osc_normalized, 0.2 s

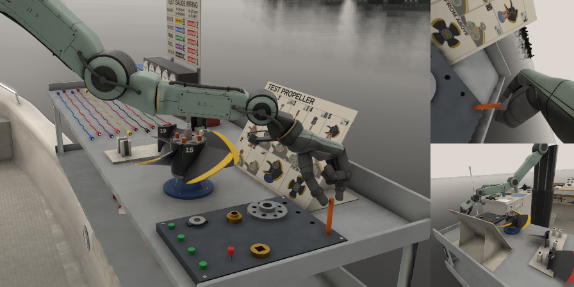R 750 -432 1001, 5 -50 -87, 100 -1 7, 11, tips 20 35 148, 20 78 150, 8 52 90, -13 48 80. Base. Camera 69 -1185 1466, 43 84 -33, 89 -45 1

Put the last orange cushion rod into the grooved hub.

[0.004, 0.003, -0.035, 0.000, 0.000, 0.000, 0.81, 0.000, 0.000, 0.000, 0.000, 0.000, 0.000, 0.000, 0.000, 0.000, 0.000, 0.000, 0.000, 0.000, 0.000, 0.000]
